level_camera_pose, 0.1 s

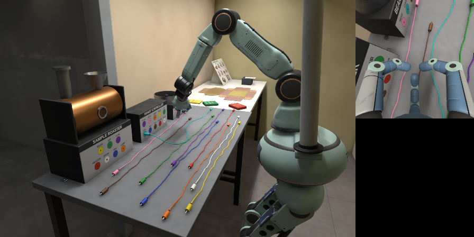R 7 432 1310, -8 77 63, 69 50 -53, 20, tips 0 -18 133, 16 9 132, -16 9 132. Base. Camera 534, 0 34 94, 100 1 0
R502608577492577563569550447020t500500500i500500500m500500500 B500500500

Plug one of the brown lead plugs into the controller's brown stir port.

R504609582496578563557554438020i501501500
